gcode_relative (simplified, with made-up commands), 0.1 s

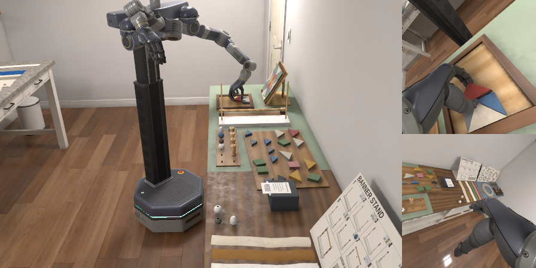R 544 -404 538, 3 0 -100, 100 -9 3, 96, tips 15 -12 123, 21 106 124, 4 106 125, -13 107 122, -28 104 102. L 304 411 39, 12 12 -98, 70 70 17, 38, tips 15 -20 124, 24 -73 126, 6 -73 125, -10 -43 56, -22 -42 51. Base. Camera 1896 -1393 1009, -66 60 -46, 69 72 -4

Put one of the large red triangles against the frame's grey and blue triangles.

T2 G91 G1 X0.3 Y-0.1 Z0.0 A0.0 B0.0 C0.0 S23.5
